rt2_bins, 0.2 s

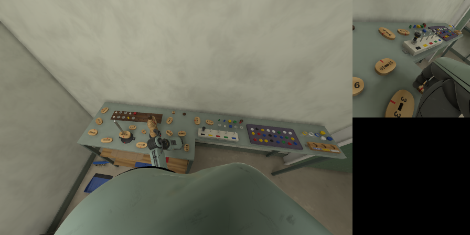R 374 -267 43, 15 -7 -99, -43 -90 0, 68, tips 20 -4 148, 19 115 150, 8 52 89, -13 48 79. Base. Head -40 54. Camera 86 -47 886, 46 -38 -80, -64 -77 0

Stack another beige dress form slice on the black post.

0 131 125 115 127 129 128 103 128 128 128 128 128 128 128 128 128 128 128 128 128 128 128 128 128
